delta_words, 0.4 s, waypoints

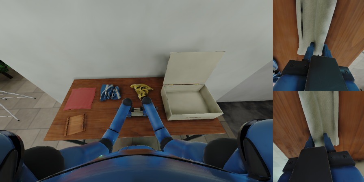R 79 840 356, 0 100 0, -4 0 100, 36. L -70 840 345, 0 100 0, 4 0 -100, 32. Base. Camera 874, 0 80 60, 100 0 0

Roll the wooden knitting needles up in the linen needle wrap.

R up 2 close 6 L up 2 close 5 B500500500
